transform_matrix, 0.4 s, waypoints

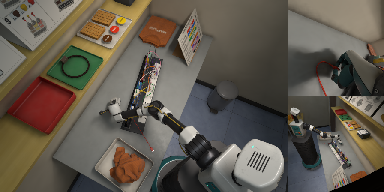R 113 -793 8, -15 9 -98, -33 -94 -4, 0, tips 18 36 106, 19 55 108, 7 45 63, -10 43 56, -22 42 51. Base. Camera 327 -219 1352, -30 -34 -89, -78 62 2
matrix: 0.934 -0.326 -0.150 0.113 -0.315 -0.945 0.089 -0.793 -0.171 -0.036 -0.985 0.008; gripper: 0.000; thumb: 0.018 0.036 0.106; index: 0.019 0.055 0.108; middle: 0.007 0.045 0.063; ring: -0.010 0.043 0.056; little: -0.022 0.042 0.051
base: 0.000 0.000 0.000

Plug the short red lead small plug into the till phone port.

matrix: 0.934 -0.323 -0.151 0.113 -0.312 -0.946 0.091 -0.794 -0.172 -0.038 -0.984 0.024; thumb: 0.019 0.039 0.105; index: 0.019 0.054 0.107; middle: 0.007 0.044 0.066; ring: -0.010 0.042 0.059; little: -0.021 0.040 0.054
base: 0.000 0.000 0.001
